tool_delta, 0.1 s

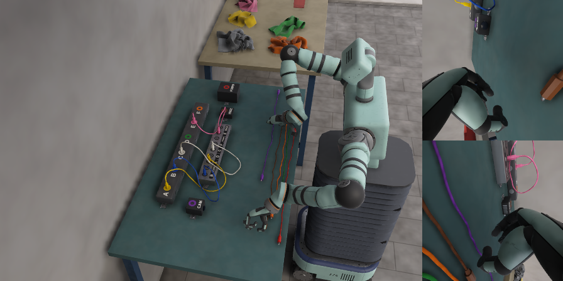R 254 1368 1529, 12 82 56, -97 -3 26, 12, tips 14 22 91, 15 57 92, 6 36 62. L 96 1368 909, -16 82 -55, 97 3 -23, 11, tips 14 -23 90, 15 -56 91, 5 -37 62. Base. Camera 2275, -4 69 72, 100 5 0

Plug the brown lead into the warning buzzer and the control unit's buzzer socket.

R500500500500500500499t500499500i500501500m500500500 L500500500500500500500t500500500i500500500m500500500 B482461500
